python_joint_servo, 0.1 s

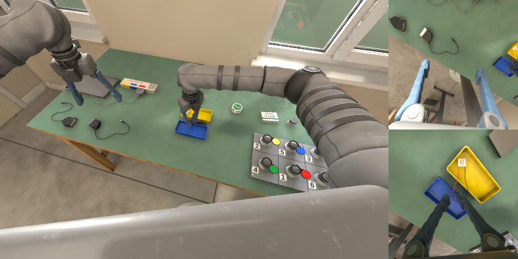R joints 76 21 -92 92 108 -100 69, 516 -41 54, 0 0 -100, 54 -84 0, 19. L joints 82 53 -74 102 132 -126 93, 524 296 225, 0 0 -100, 2 -100 0, 124. Camera 90 -8 633, 54 -6 -84, -11 -99 0
right.servo_j([1.323, 0.369, -1.603, 1.597, 1.877, -1.751, 1.211])
right.gripper.move(0.019)
left.servo_j([1.437, 0.933, -1.285, 1.784, 2.304, -2.197, 1.631])
left.gripper.move(0.124)

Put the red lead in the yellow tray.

right.servo_j([1.321, 0.368, -1.603, 1.596, 1.875, -1.749, 1.210])
right.gripper.move(0.000)
